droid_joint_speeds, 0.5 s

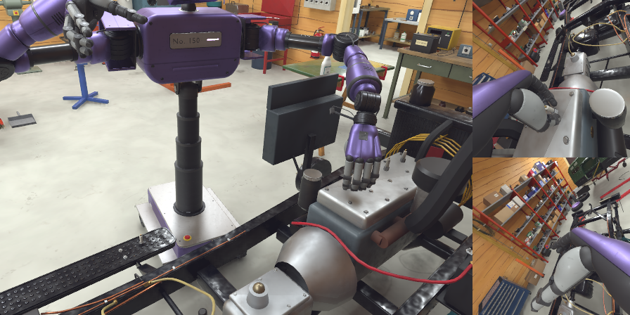R joints 74 75 -22 145 57 -98 148, 623 -460 1492, 85 45 -27, 43 -89 -14, 168, tips 26 -19 216, 37 182 218, 7 183 219, -22 184 213, -49 181 180. L joints 95 45 -109 79 103 -37 -14, 910 359 903, 1 2 -100, -74 67 1, 26, tips 26 -56 218, 37 -108 219, 7 -108 219, -22 -109 213, -48 -113 191. Torso joints 493. Camera 1799 -674 1677, -77 43 -47, 46 88 5

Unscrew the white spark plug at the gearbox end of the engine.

[0.00, 0.00, 0.00, 0.00, 0.00, 0.00, 0.00, 0.00, 0.000, 0.000, 0.000, 0.000, 0.000, 0.000, 0.000, 0.000, 0.000, 0.000, 0.000, 0.000, 0.000, 0.000, 0.000, -0.27, -0.18, 0.45, -0.57, 0.62, -0.69, -1.53, 0.84, 0.000, 0.000, 0.000, 0.000, 0.000, 0.000, 0.000, 0.000, 0.000, 0.000, 0.000, 0.000, 0.000, 0.000, 0.000, 0.001]
